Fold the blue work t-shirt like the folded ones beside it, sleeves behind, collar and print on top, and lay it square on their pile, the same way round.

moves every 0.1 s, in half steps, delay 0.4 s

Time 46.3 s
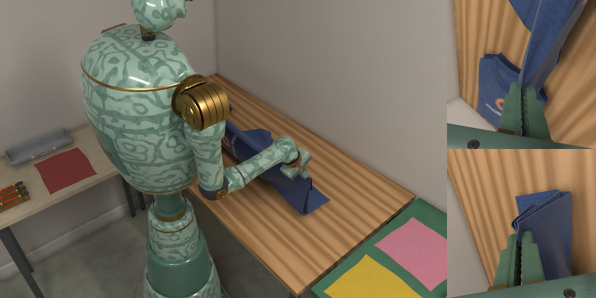C540 R569762518547585526434553447004e485715462 L474762637524582552434553447004e393702590

R462546470 L460546470e479514458
R462546470 L462546470e480510462
R462546470e478496464 L462546470e480506466
R462546470502500498500e481496460 L462546470502500498500e483508456
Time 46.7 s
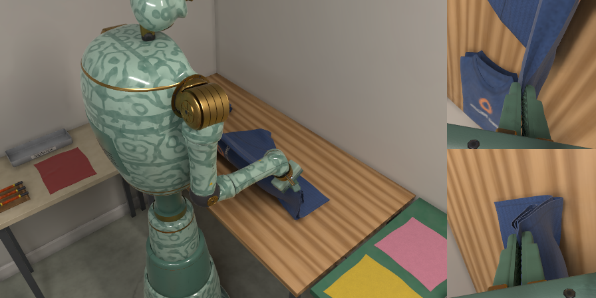C540 R560772511545586525433551446004e479715456 L466772630523583551433552446004e388704584

R462546470 L462546470e483508456
R462546468502500498500 L462546468502500498500e487508453
R462544470502500498500 L462544470502500498500e489508451
R460544468502500496500 L462544470502500498500e492508447
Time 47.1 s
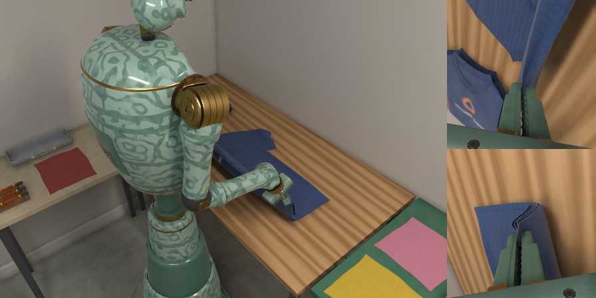C540 R552782505545586525433551446004e473715451 L457782624523583551433552447004e383706576

R460544468502500496500 L460544470504500498500e496508446
R462544468502500498500e491494475 L460544470504500496500e500508446
R462544468502500498500e500496466 L460544468e504506445
R464542470504500496500e501496472 L462542470504498498500e510506445
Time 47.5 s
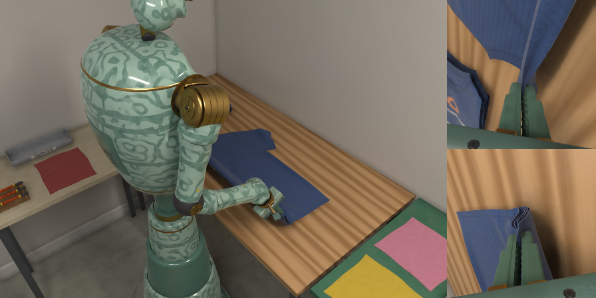C540 R544792498547584526434553447004e467714446 L449792617524582552434554447004e381708566

R469534475e500496482 L469534475504500498500e515506452
R478524482502500498500e499498488 L478524480502500498500
R489512491e499500494 L489512489
Re500500498
